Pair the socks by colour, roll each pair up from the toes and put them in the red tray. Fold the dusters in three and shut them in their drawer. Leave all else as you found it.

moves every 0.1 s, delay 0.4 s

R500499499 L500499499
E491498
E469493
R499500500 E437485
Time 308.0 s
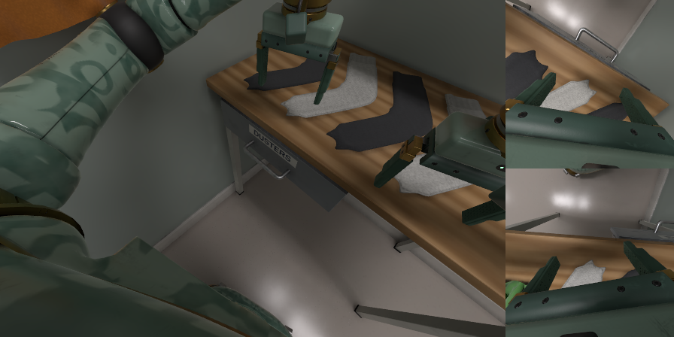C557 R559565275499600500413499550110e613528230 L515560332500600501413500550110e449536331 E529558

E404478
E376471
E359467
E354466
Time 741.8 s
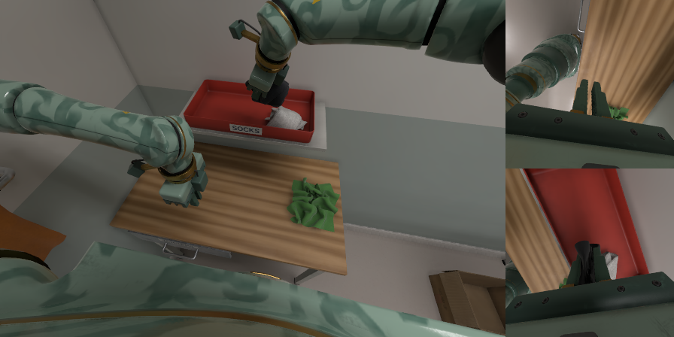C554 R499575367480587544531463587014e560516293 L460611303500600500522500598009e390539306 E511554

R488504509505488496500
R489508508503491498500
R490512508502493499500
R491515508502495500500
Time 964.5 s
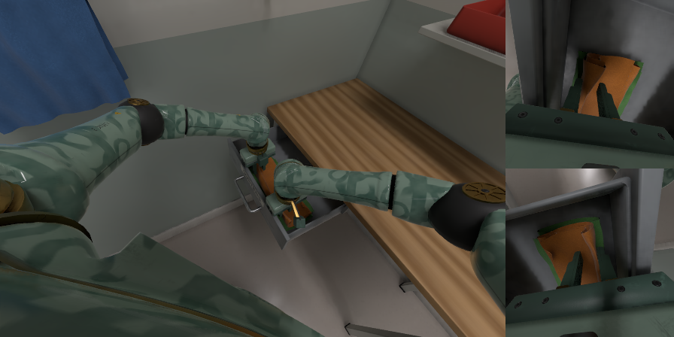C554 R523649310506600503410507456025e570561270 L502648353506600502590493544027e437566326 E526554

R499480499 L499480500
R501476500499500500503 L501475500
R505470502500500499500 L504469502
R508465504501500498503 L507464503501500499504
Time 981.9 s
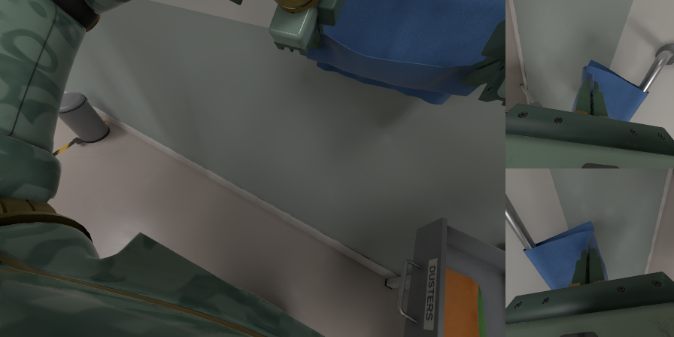C554 R575533311530572563466570437002e613509234 L524533342541571556540430559002e434511328 E526554

R484488473490500504500 L480488470491497506500
R482489471491500504500 L478490468492497506500
R483494473493499503500 L479493470494497505500
R484497476495500502500 L481497473495497503500
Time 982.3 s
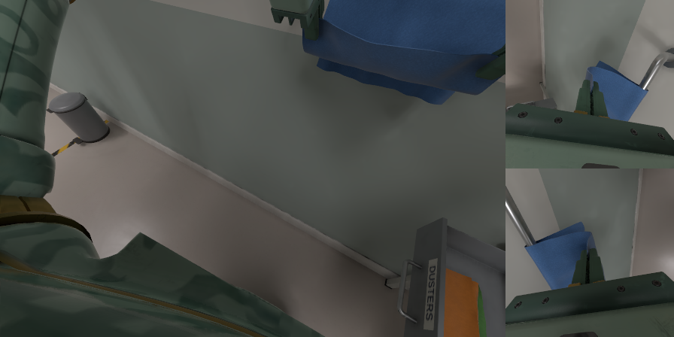C554 R571529305524583551461556427002e610501233 L520528335532583546545444569002e434502325 E526554

R486499479496500501500 L483500476496497503500
R487500481496500501500 L485500479497497502500
R488500483 L487500481498498502500
R490500485498500501500 L488500483498498502500
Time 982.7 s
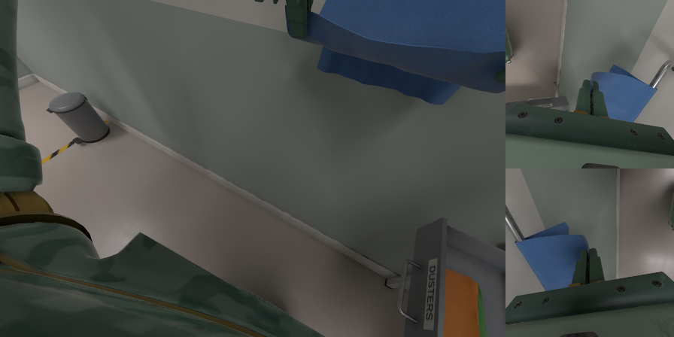C554 R564525294519589542459546421002e608494229 L511525323525589539545454576002e430494320 E526554

R491500487 L490500485499498501500
R493500488499500500500 L491500487499498501500
R494500491499500499500 L493500489
R495499493 L494499492500498501500
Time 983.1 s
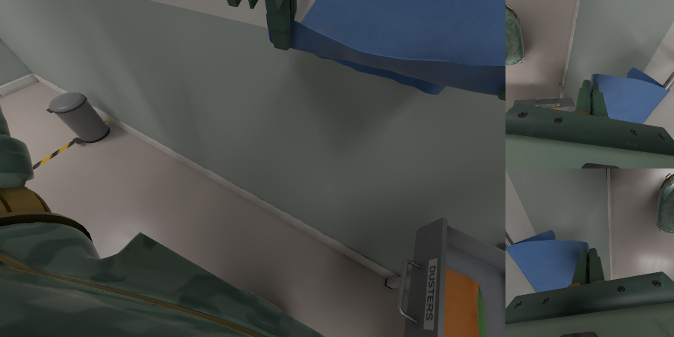C554 R558525286518591538459542419002e606490227 L505525314521591536544458579002e426490317 E526554

R497499496 L497499496
L499500498
hold
R500500500
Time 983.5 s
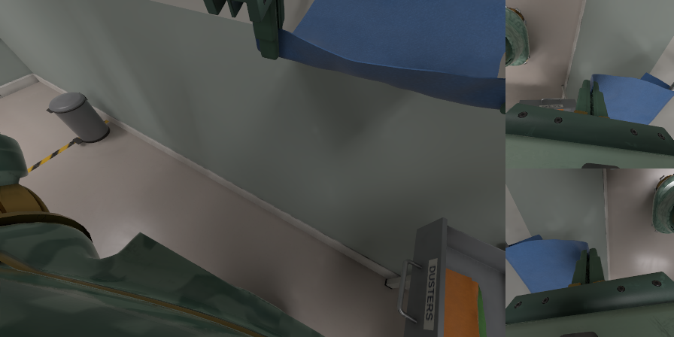C554 R555525282519591537459541419002e605488226 L502525309519591536542459581002e425488314 E526554

hold
hold
hold
hold
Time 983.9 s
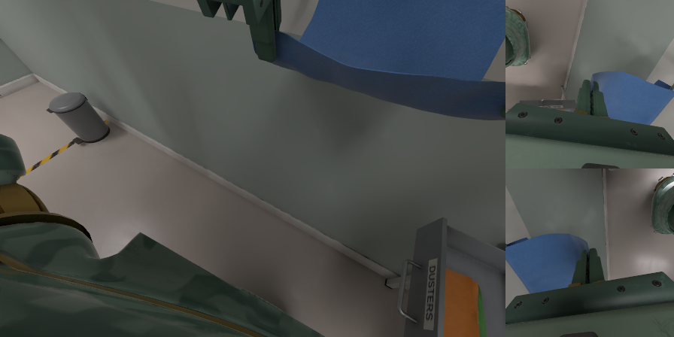C554 R555525281519591537459541419002e605487225 L501525309518591537542459581002e425487314 E526554

hold
hold
hold
hold
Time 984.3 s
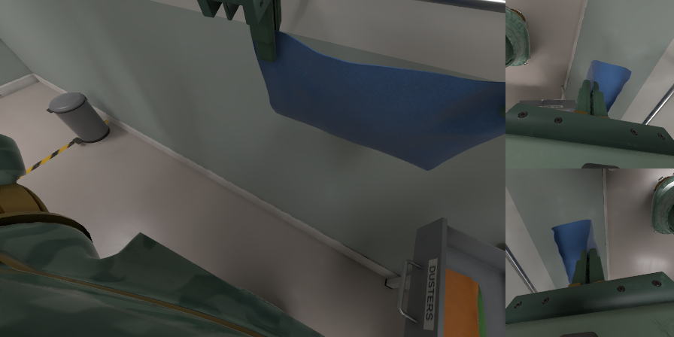C554 R555525281519591537459541419002e605487225 L501525309518591537542459581002e425487314 E526554

hold
hold
hold
hold
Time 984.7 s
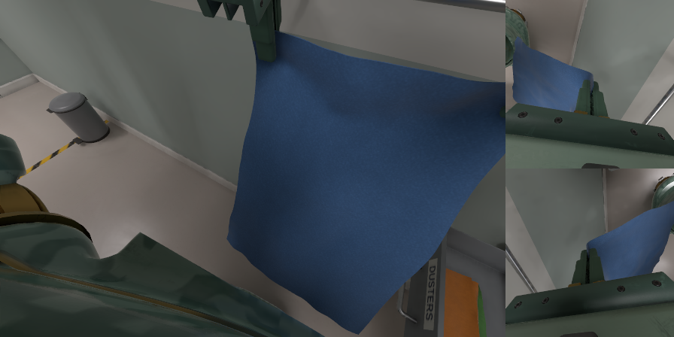C554 R555525281519591537459541419002e605487225 L501525309518591537542459581002e425487314 E526554

hold
B500500497
B501499491
B502499483
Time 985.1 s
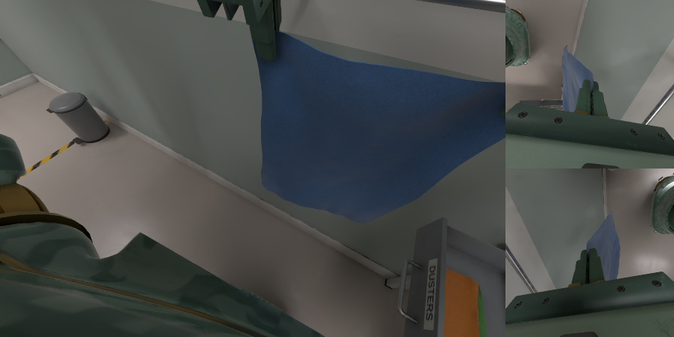C554 R555525281519591537459541419002e605487225 L501525309518591537542459581002e425487314 E526554

B503499476
B504498470
B504497464
B505497458
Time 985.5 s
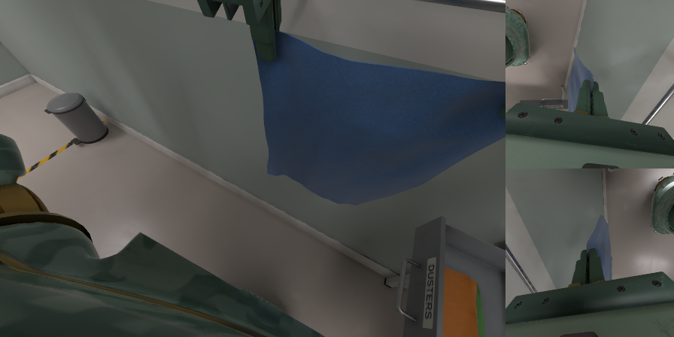C554 R555525281519591537459541419002e605487224 L501525309519591537542459581002e426487315 E526554

B505497452
B506497446
B507496441
B508496436
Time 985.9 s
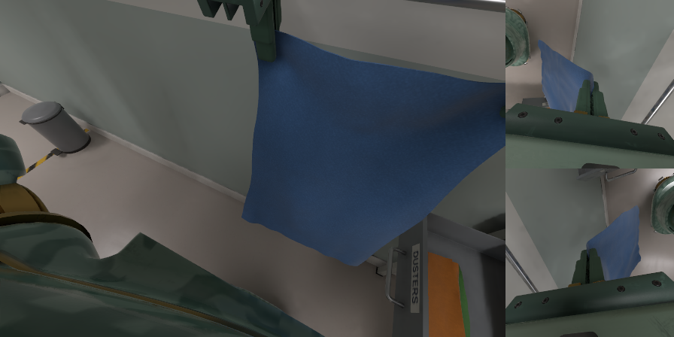C554 R555525281519591537459541419002e605487223 L501525309518591537542459581002e427487315 E526554

B508495431
B508495428
B508495424
B509494421
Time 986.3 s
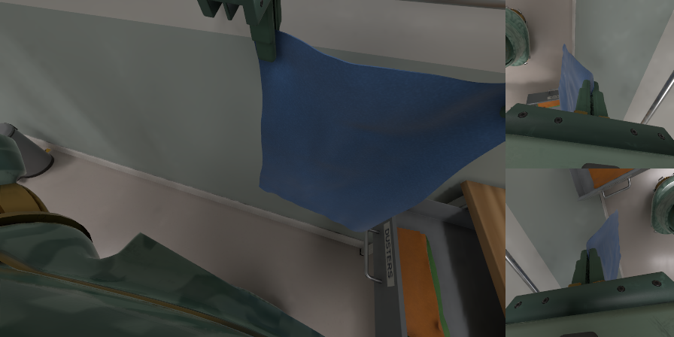C554 R555525281519591537459541419002e606487223 L501525309518591537541459581002e428487316 E526554

B509494417
B509494415
B510494414
R499499499500501500500 B510494413
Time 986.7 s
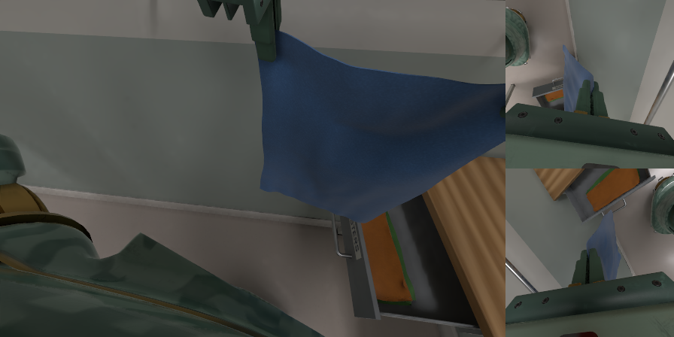C554 R555525281519591537459541419002e606487222 L501525309518591536541459581002e429487316 E526554

B510494413
B510494413
B510494413
B509494414
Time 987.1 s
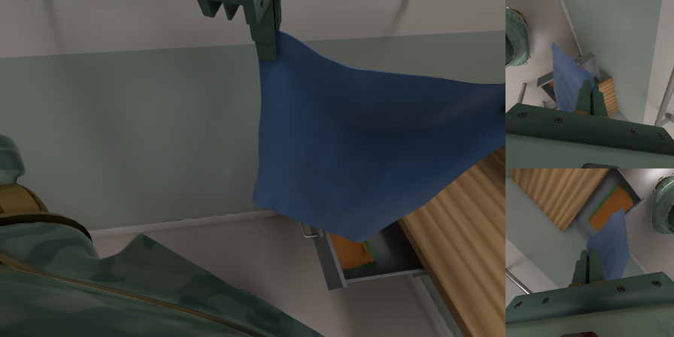C554 R555525281519591537459541419002e606487222 L501525309518591537541459581002e429487316 E526554

B509494416
B509494418
B509494420
B509495423
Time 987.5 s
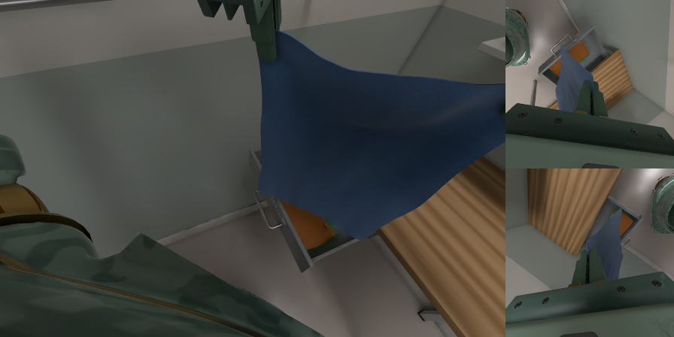C554 R554525281519591536458541419002e605487222 L501525309518591536541459581002e429487316 E526554

B509495427
B508495431
B507496435
B507496440
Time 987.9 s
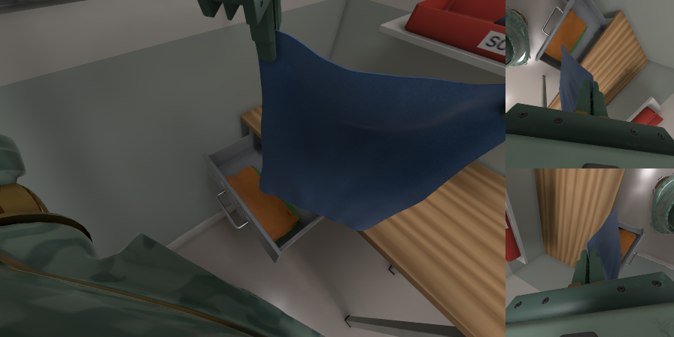C554 R554525281519591536458541419002e605487222 L501525309518591536541459581002e428487316 E526554

B506496446
B505497451
B505497457
B505497463
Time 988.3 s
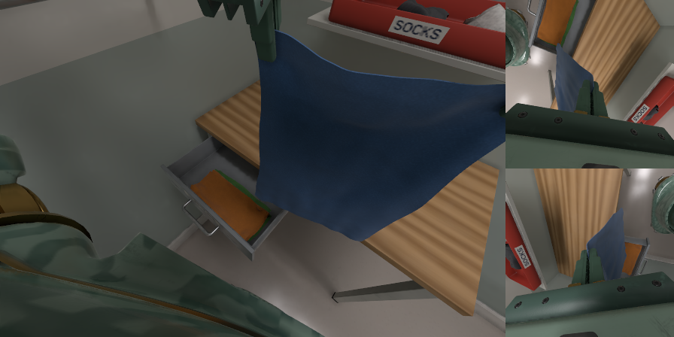C554 R554525281519591536458541419002e605487223 L501525309518591536542459581002e427487316 E526554

B504498469
B503499476
B502499483
B501499489
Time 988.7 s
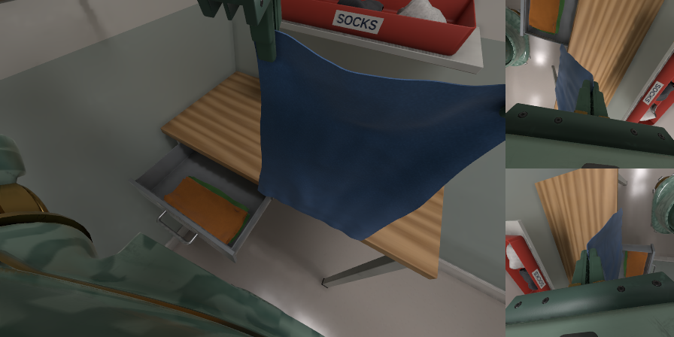C554 R554525281519591536458541419002e605487224 L501525309518591537541459581002e426487315 E526554

hold
hold
hold
hold
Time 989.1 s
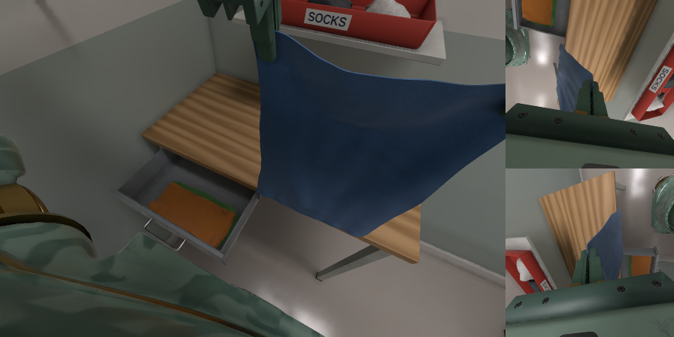C554 R554525281519591536458541419002e605487225 L501525309518591537541459581002e425487314 E526554

hold
hold
hold
hold
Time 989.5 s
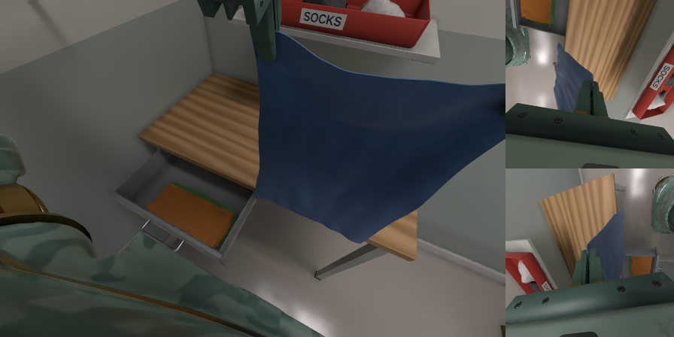C554 R554525281519591536458541419002e605487225 L501525309518591537541459581002e425487314 E526554

hold
hold
hold
hold
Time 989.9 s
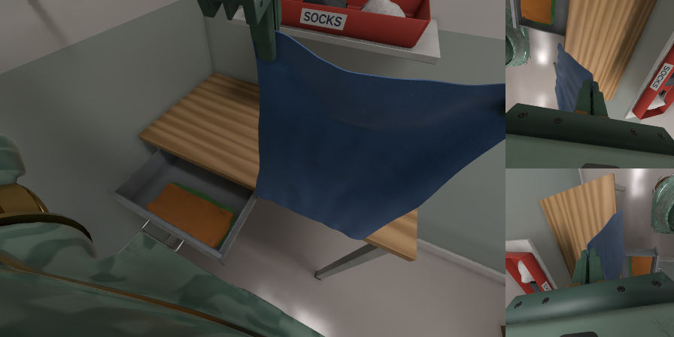C554 R554525281519591536458541419002e605487225 L501525309518591537541459581002e425487314 E526554

hold
hold
R501502496 L501502497500501500500
R502505493500501500500 L503506495
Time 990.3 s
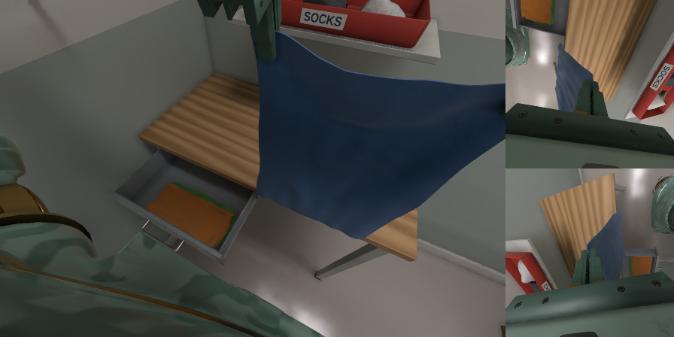C554 R554525281519591536458541419002e605487225 L501525309518591537541459581002e425487314 E526554

R504509491 L505509493499502500500
R504512489499502500500 L506512492
R504515490498502501500 L505515492499502500500
R503519492498501501500 L503519494498501501500
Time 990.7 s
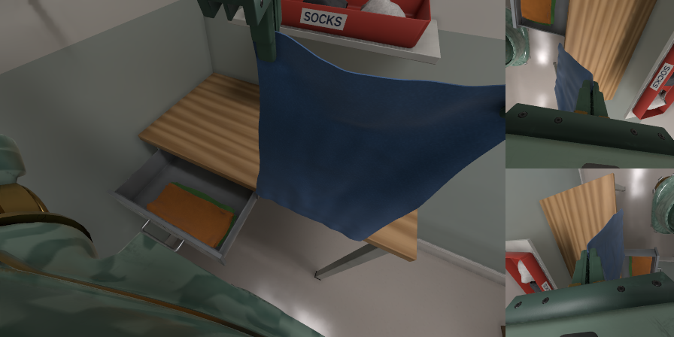C554 R555526280519591536458541419002e605488224 L502526308519591536542459581002e425487314 E526554

R502525496496500502500 L502524497496501502500
R501529500495500503500 L501529500495500503500
R501532502495500503500 L501533502495500503500
R502534503496500502500 L502534503496500502500
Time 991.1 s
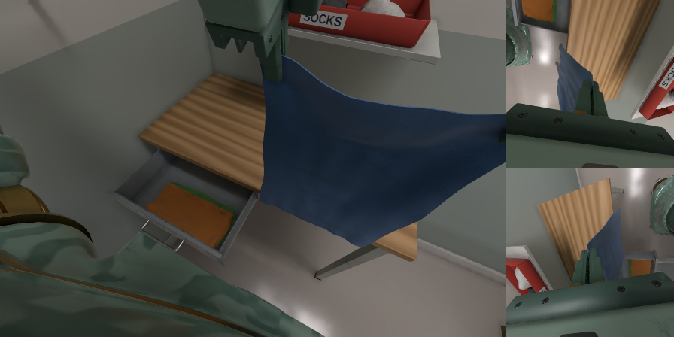C554 R556531277519592535456540419002e608490223 L504531305519592535544460581002e428489316 E526554

R504533506 L504533507
R505531510 L506531511
R507530515 L508530515
R509529519501500500500 L510529518501500499500
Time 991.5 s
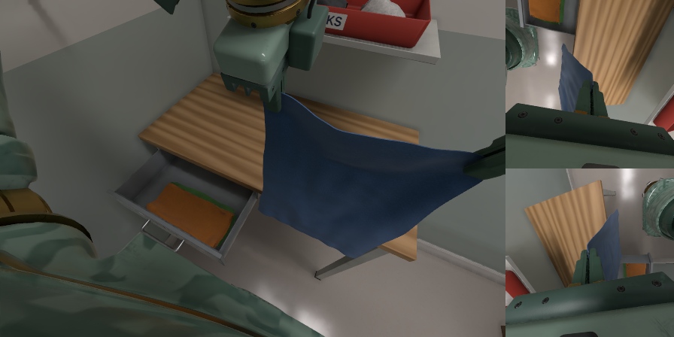C554 R557544277516594529455533417002e611498227 L504544306515595528545468583002e431496321 E526554

R511528522502500500500 L511529521
R512528522503500499500 L511528522502500498500
R511528521503499499500e506531508 L511527522503501498500e504530509
R510528521503499499500 L511527521503501498500
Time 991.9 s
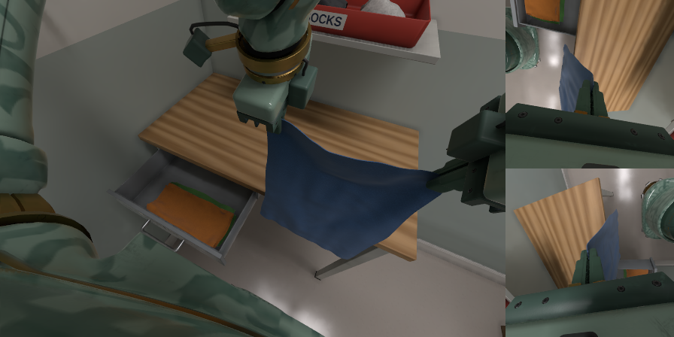C554 R560558282516595527454531417002e614507232 L508558311515595528546469583002e434506326 E526554

R511528521504500498500 L511528520504500498500
R511528520506500497500 L511529520506500497500
R510528520508500496500 L510528520507500496500
R510528521509500496500 L510528520508500495500
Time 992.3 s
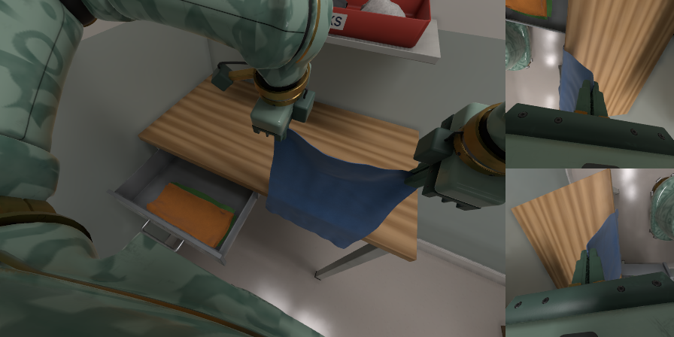C554 R565570291516594530455534417002e616519236 L512570320517594530546466582002e436517330 E526554

R510526521509500496500 L511527521508500495500
R511525522509500496500 L512526522509500495500
R512523523509499496500 L512523523509500495500
R512521524509499496500 L512521524509500495500
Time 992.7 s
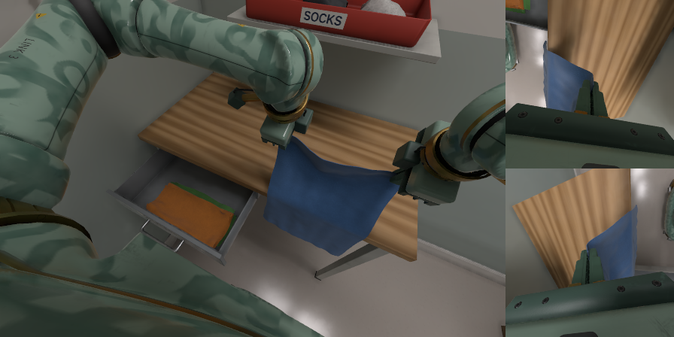C554 R570582300521590537457543421002e616530238 L517582329520591537544458579002e438528332 E526554

R513519525509500496500 L513519525508500495500
R513518527509500496500 L514518526508500495500
R514516528509500496500 L515516528509500495500
R515514530509500496500 L516515530509500495500
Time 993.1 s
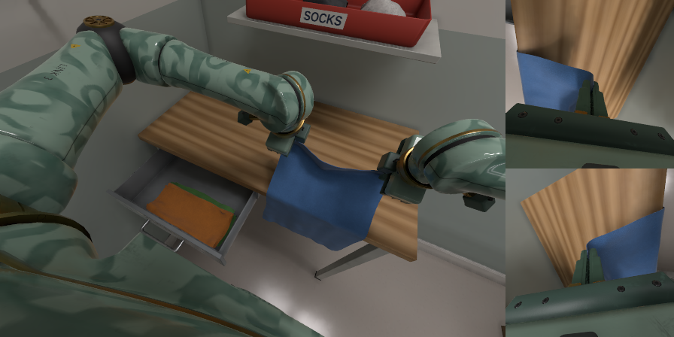C554 R575593309526584547460554426002e616540239 L522593338526584547541446574002e440539332 E526554

R516512531508500496500 L516513531508500495500
R516511531507500496500 L516510531507500496500
R515507529507499496500 L515507530507500497500
R515504527506499497500 L515504528506500497500
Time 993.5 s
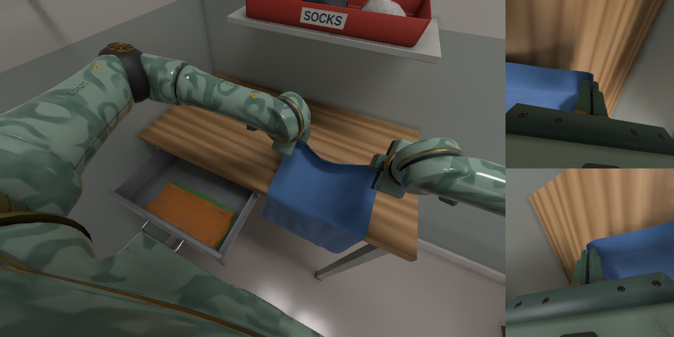C554 R581601320531577556463564433002e614548240 L529601349531577557537436567002e442547331 E526554

R513502525505500498500e493501508 L513502524504500497500
R512501523504500498500 L511501522503500497500
R510500519503500498500 L510500520503500498500
R509500515502500499500 L509499516503500499500
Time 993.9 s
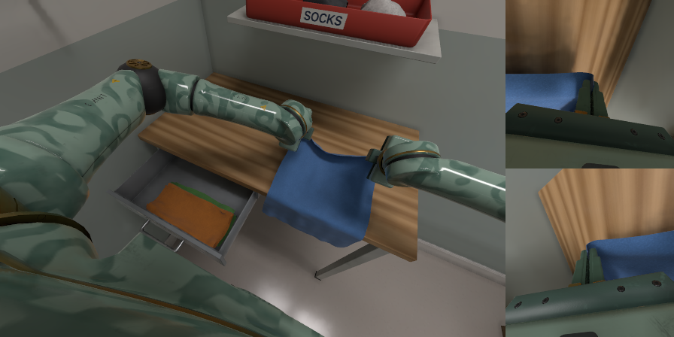C554 R588606333535569563467572439002e611552243 L535606362534569563534428561002e447551330 E526554

R507499513502500499500 L507498512502500499500
R505498510 L504498509
R502498505501500500500 L502499505501500499500
L501499502
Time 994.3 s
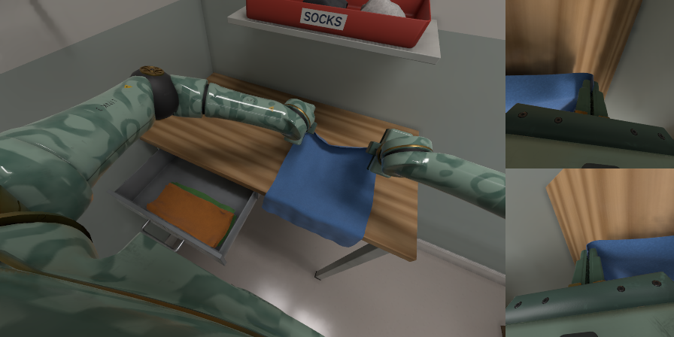C554 R593607342537566566469576442002e608553247 L540607371536566566532425558002e451553329 E526554

hold
hold
hold
hold
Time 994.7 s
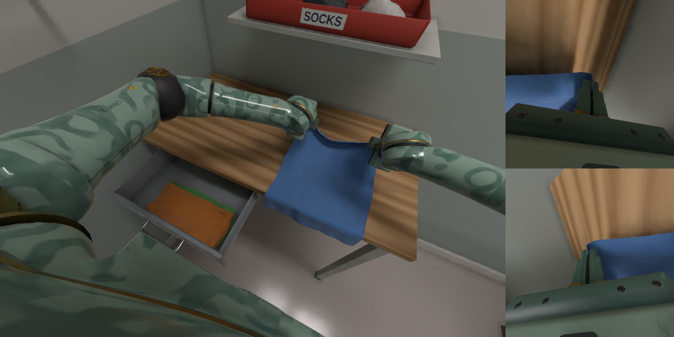C554 R595607345537564567469576443002e607553248 L542607374537564567531423556002e453553329 E526554

R500499499
L500499499
hold
hold
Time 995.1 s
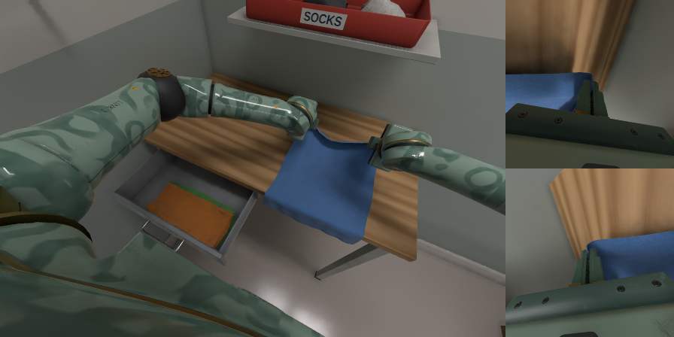C554 R595607345537564567469576444002e607553248 L542607374537564567531423556002e453553329 E526554

hold
hold
hold
hold
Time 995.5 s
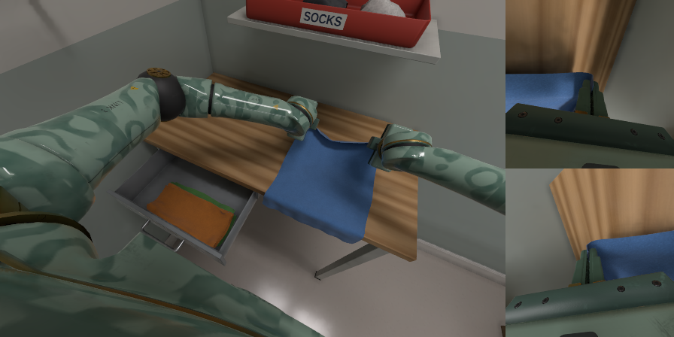C554 R595607345537564567469576444002e607553248 L542607374537564567531423556002e453553329 E526554

R503500505 L503499505e505496500
R507501510 L507500511
R508501513 L508500513
R507500512 L507501512
R504499507 L504499507
R501499502 L501499503
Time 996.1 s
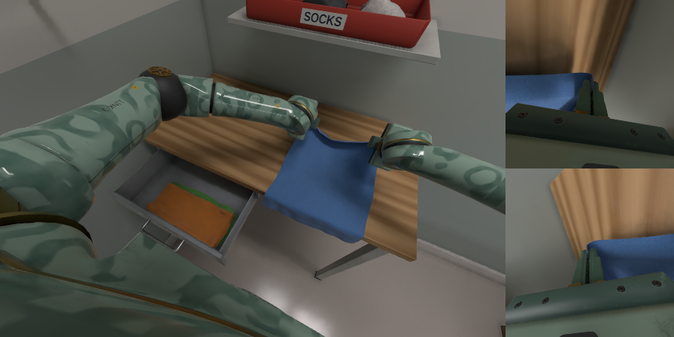C554 R596607347537564567469576443002e607553249 L544607376537564567531423556002e455552329 E526554

hold
hold
hold
hold
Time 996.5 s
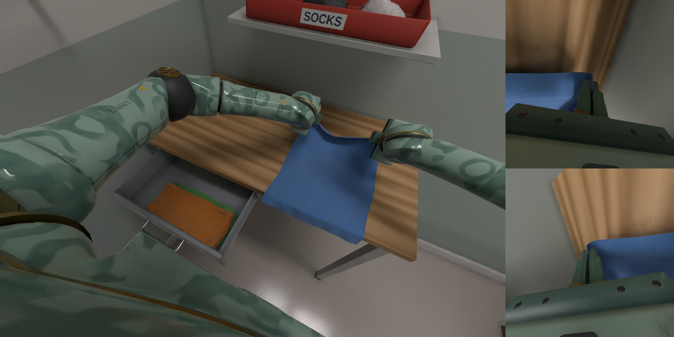C554 R598608351537564567469576444002e605553250 L546608380537564567531423556002e457552328 E526554

hold
hold
hold
R502500505501499499500 L500499502500499500500
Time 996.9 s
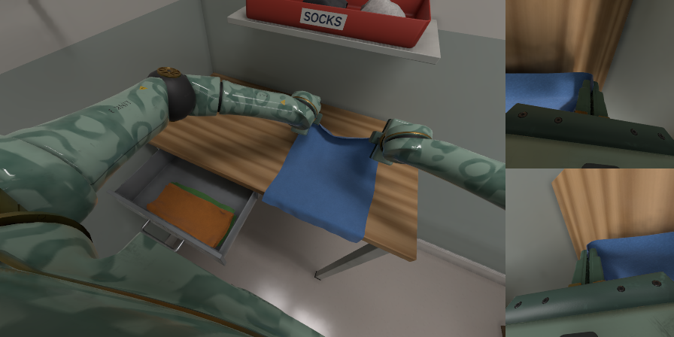C554 R598608351537564567469576444002e605553250 L546608380537564567531423556002e457552328 E526554

R504500509501498499500 L501499504500498500500
R503499507
hold
R498496497 L498497497
R496494493499500500500 L497494494
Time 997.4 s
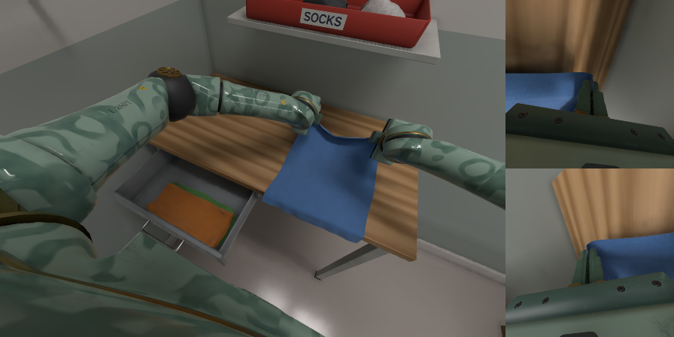C554 R599608352537564568470577444002e604553251 L546608380536564567530424557002e458553328 E526554

R494491489 L495490490499500500500
R493489485499500501500 L493488486
R491488482498501501500e509491492 L490488483499500501500
R490488479498501501500e509490492 L489489480498500501500
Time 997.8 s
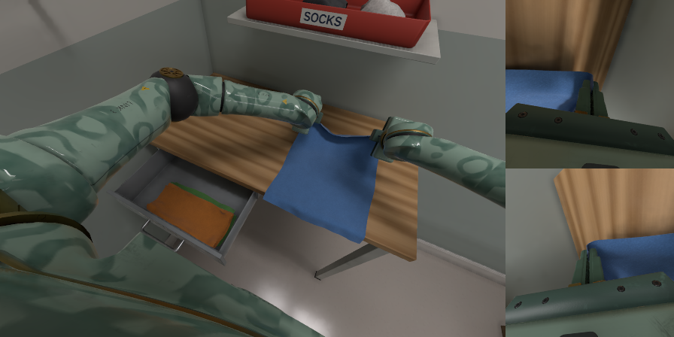C554 R599607353536564568471577443002e605553251 L546607380536564568530423557002e458552328 E526554

R488491477498501501500 L488491478498501501500
R487493475498501501500 L488493477498501502500
R487495474498501501500 L488495476498501502500
R488496474498501501500 L488496476498500501500e489494502
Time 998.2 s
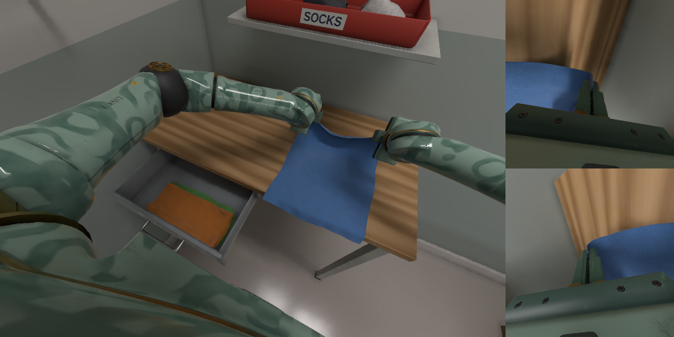C554 R595603346535566567469575442002e608549247 L542603374535566567531425558002e452550330 E526554

R487499475498501501500 L488499476498500501500
R487501475498501501500 L488502477498501501500
R487507475 L488507477
R488512476499501501500e502505495 L488512478499501501500
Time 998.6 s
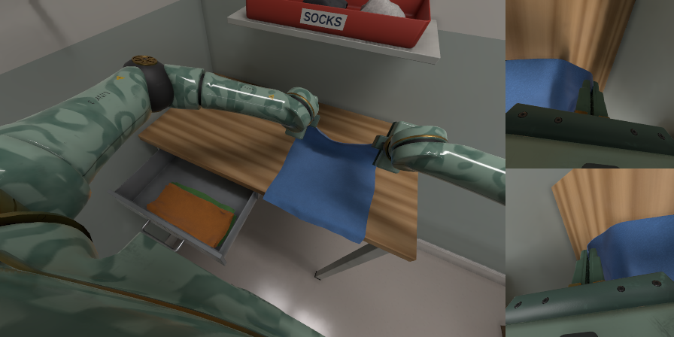C554 R590600336535568565468573440002e612549243 L537600364535568564533427560002e447548331 E526554

R489516478 L490516479
R490517480499501500500 L491517481
R491519481 L491518483
R492520483500501500500 L492519484500501500500
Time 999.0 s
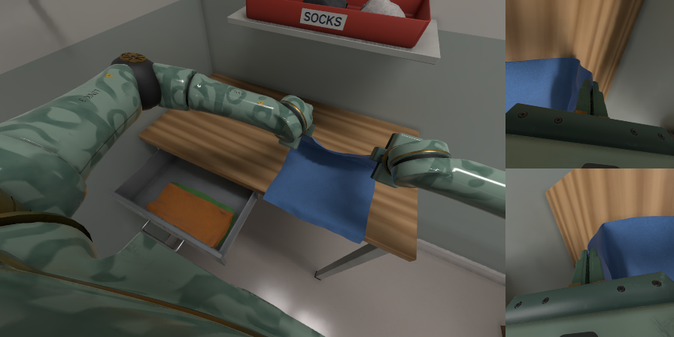C554 R585602326535570563466572439002e614550240 L532602355535570562534428561002e443549331 E526554

R493519487 L494520487
R495517490 L495518490
R496514492 L497514493
R497510494 L498510495
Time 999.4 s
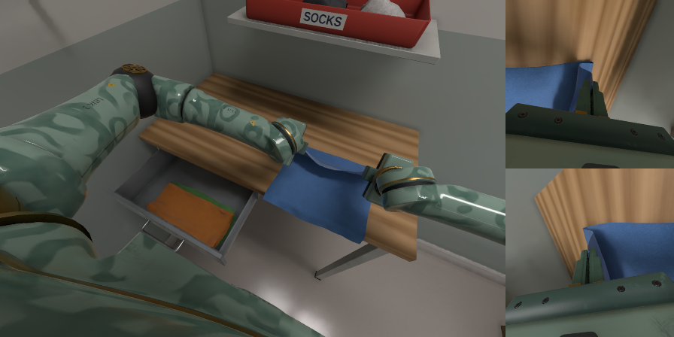C554 R580610317535570562465571439002e613555238 L528609347535570562535429561002e441554330 E526554

R498505497 L499505497
hold
hold
R500502497500499500500 L500503497499499500500e503498501
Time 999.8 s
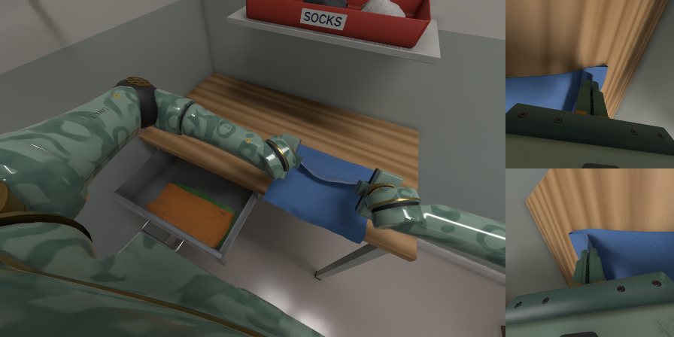C554 R578617314536570562465571439002e613559237 L527616344536570562535429561002e440558329 E526554

R501505494499498501500 L500505494499498500500
R501507492 L500506493
R500506493 L499505493
R499503495 L499503495
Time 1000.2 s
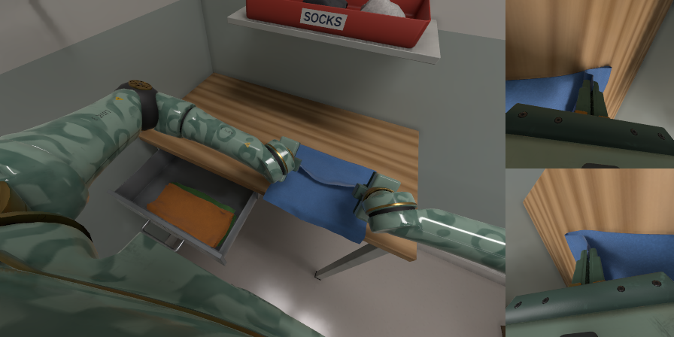C554 R578618313536570562465571439002e613560237 L526618343535571561535429561002e441558329 E526554

hold
L500500499
hold
hold
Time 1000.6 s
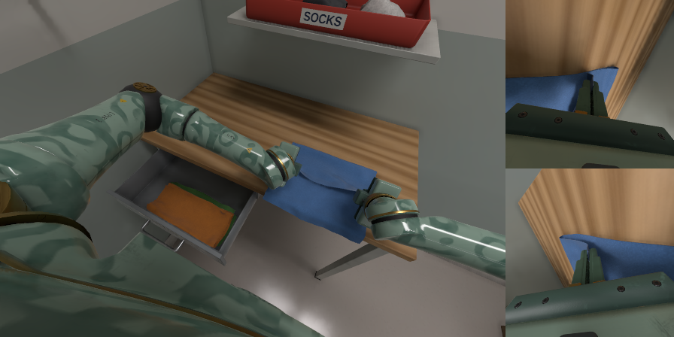C554 R578620310534571562465570438002e614560235 L526620340534571562534429562002e442560328 E526554

hold
R500499500501500499512 L500499499500500500512
R500498499501499499516 L500498499500500500516
R499497499 L500497500
R500496500 L499497500
R499497499e500496502 L499497499
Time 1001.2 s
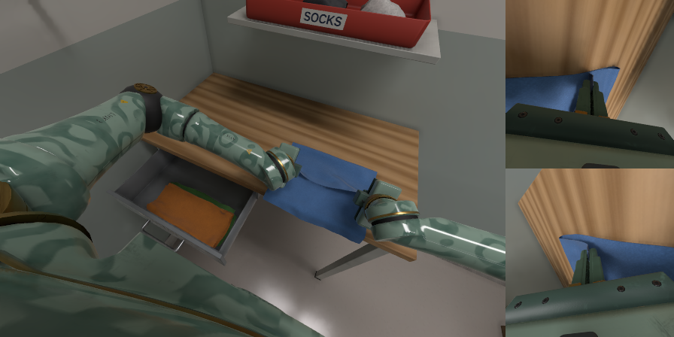C554 R578620310534571562465570438004e613560235 L526620340534571562534430562003e442560328 E526554

R498497497500500500504 L498497497500499500504
R497496494 L497496494
R496494491500500500506 L496495491500500500506
R494491488499501501500 L494490489500500501500
